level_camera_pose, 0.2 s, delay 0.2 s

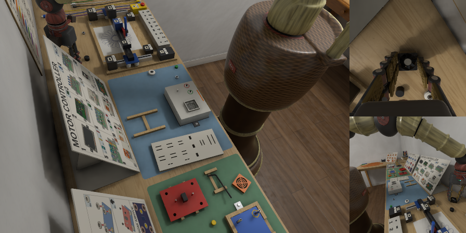R -353 722 744, 0 100 -1, -97 0 24, 38. Base. Camera 755, 8 81 58, 99 -10 0
R412681436500600499403500524038 B500500500

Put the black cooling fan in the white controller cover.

R418664437500600499401500516030
